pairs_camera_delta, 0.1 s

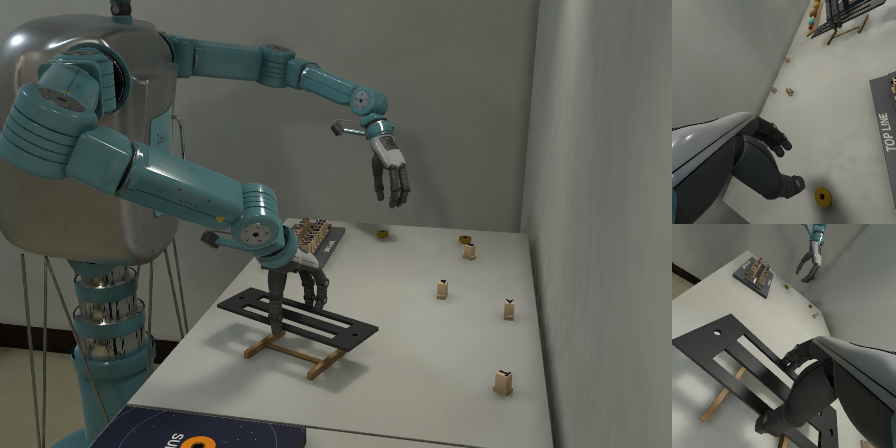R -63 143 1133, 1 95 32, 57 -27 78, 78, tips 15 0 125, 24 93 125, 6 94 125. L 116 -57 1601, 0 95 32, -51 -27 81, 41, tips 15 -19 125, 24 -75 125, 7 -75 125. Base. Camera 564, 0 -95 -32

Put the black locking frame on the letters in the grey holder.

R: position x=+0 y=-25 z=+36 rotation rx=+0.0 ry=+5.5 rz=+2.4 grip=-15 thumb thumb_x=+1 thumb_y=+28 thumb_z=-1 index index_x=-1 index_y=-15 index_z=+0 middle middle_x=+0 middle_y=-14 middle_z=-1 | L: position x=+0 y=+0 z=+0 grip=+1 thumb thumb_x=+0 thumb_y=+0 thumb_z=+0 index index_x=-1 index_y=+0 index_z=+0 middle middle_x=+0 middle_y=-1 middle_z=+0 | base forward=+0 left=+0 turn_left=+0.0
